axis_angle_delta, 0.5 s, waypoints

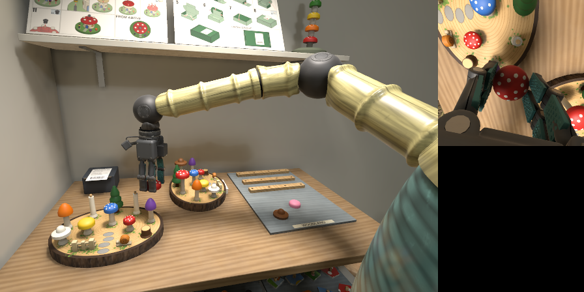R 789 138 149, -1 0 -100, 82 -57 -1, 52. Base. Camera 99 239 480, 86 -42 -29, -42 -90 4

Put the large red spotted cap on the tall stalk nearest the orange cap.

position: 4.5 14.0 1.4; rotation: -0.02 -0.06 1.00 9.5; gripper: 4.2
base: 0.0 0.0 0.0
